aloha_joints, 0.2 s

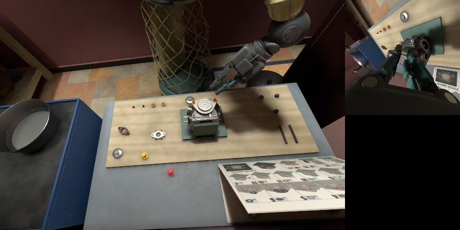R joints 134 15 -6 103 131 60 -73, 630 -504 210, -40 -49 -78, 89 -2 -45, 16. Torso joints 744. Camera 785 -843 670, -39 29 -87, 74 67 -10
[2.334, 0.262, -0.111, 1.806, 2.288, 1.041, -1.275, 0.14, 0.744]

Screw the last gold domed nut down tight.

[2.439, 0.418, -0.086, 1.870, 2.237, 0.926, -1.416, 0.14, 0.743]
